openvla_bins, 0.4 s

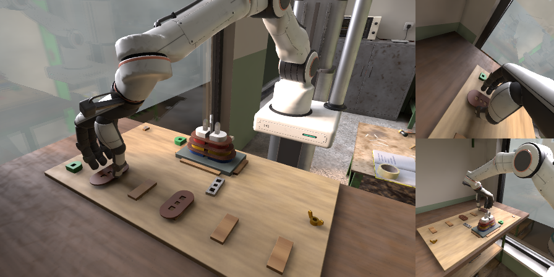R -241 65 588, -3 88 48, -86 -27 44, 49, tips 21 32 176, 30 102 178, 6 102 178, -18 102 173, -39 105 156. Base. Camera 380, 1 -88 -47

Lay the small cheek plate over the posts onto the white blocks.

128 130 129 128 128 128 90 128 128 128 128 128 128 128 128 128 128 128 128 128 128 128 128 128 128
